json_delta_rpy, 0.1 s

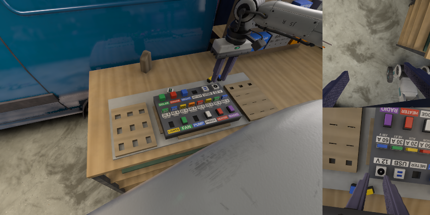R 430 -466 90, 0 0 -100, 23 97 0, 32. L 349 400 276, 0 0 -100, 20 -98 0, 128. Base. Head -28 54. Camera 135 -34 505, 53 -28 -80, -47 -88 0

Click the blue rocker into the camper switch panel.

{"right": {"position": {"x": 12.9, "y": -19.0, "z": -1.3}, "rotation": {"roll": 0.0, "pitch": 0.0, "yaw": -1.6}}}
